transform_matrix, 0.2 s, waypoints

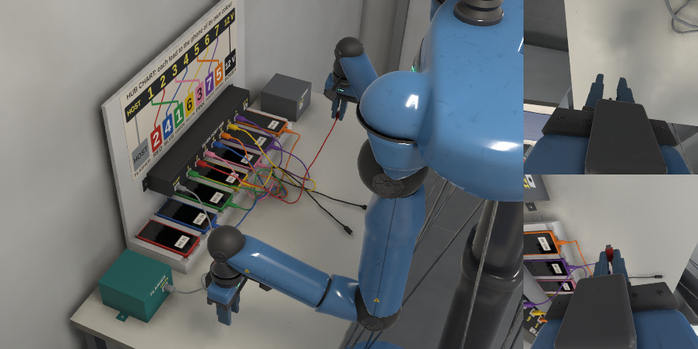R 403 -476 939, 8 -6 -100, -99 -11 -7, 11. L 370 263 892, 0 0 -100, 1 -100 0, 27. Base. Camera -89 1055 2106, 32 -68 -66, -90 -44 1
right matrix: 0.110 -0.991 0.075 0.403 -0.991 -0.115 -0.062 -0.476 0.070 -0.068 -0.995 0.939; gripper: 0.011
left matrix: 1.000 0.007 0.002 0.370 0.007 -1.000 -0.003 0.263 0.002 0.003 -1.000 0.892; gripper: 0.027
base: 0.000 0.000 0.000

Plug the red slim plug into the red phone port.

right matrix: 0.407 -0.879 0.249 0.363 -0.888 -0.445 -0.118 -0.351 0.214 -0.173 -0.961 0.989; gripper: 0.000
left matrix: 1.000 0.007 0.003 0.370 0.007 -1.000 -0.003 0.263 0.003 0.003 -1.000 0.893
base: 0.001 0.000 0.000
